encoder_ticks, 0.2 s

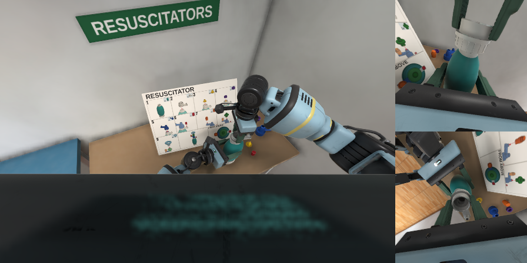R joints 62 32 -61 105 63 -105 147, 415 -153 216, 0 -1 -100, 100 9 0, 41. L joints 19 -1 -42 78 -103 24 -72, 417 -158 125, 43 -89 -17, -90 -44 1, 63. Torso joints 519. Base. Camera 81 0 694, 59 0 -81, 0 -100 0
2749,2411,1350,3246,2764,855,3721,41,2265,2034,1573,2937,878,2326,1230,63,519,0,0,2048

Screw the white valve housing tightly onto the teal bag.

2749,2409,1351,3246,2763,853,3734,55,2258,2029,1575,2939,854,2311,1243,60,519,0,0,2048
